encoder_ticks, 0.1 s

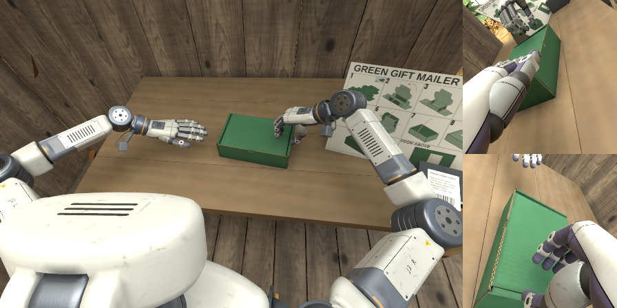R joints 75 41 -62 83 110 -70 -39, 596 -124 914, -3 21 -98, 25 95 20, 35, tips 15 22 124, 21 71 125, 4 71 125, -13 72 122, -27 77 110. L joints 95 69 -102 101 142 -47 -68, 521 226 877, 9 -33 -94, -25 91 -34, 29, tips 55 -104 74, 27 -142 99, 4 -153 102, -18 -145 97, -40 -123 85. Torso joints 564. Base. Camera 62 -140 1533, 56 23 -80, 25 -96 -10
2896,2519,1341,2989,3294,1253,1604,35,15,22,124,21,71,125,4,71,125,-13,72,122,-27,77,110,3124,2835,883,3192,3663,1515,1271,29,55,-104,74,27,-142,99,4,-153,102,-18,-145,97,-40,-123,85,564,0,0,2048

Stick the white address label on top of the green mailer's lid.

2919,2555,1361,3045,3308,1226,1651,29,15,26,123,21,69,125,4,71,125,-13,70,122,-27,72,110,3124,2834,882,3192,3662,1515,1272,29,55,-104,74,27,-145,95,4,-153,102,-18,-145,97,-41,-122,85,564,0,0,2048
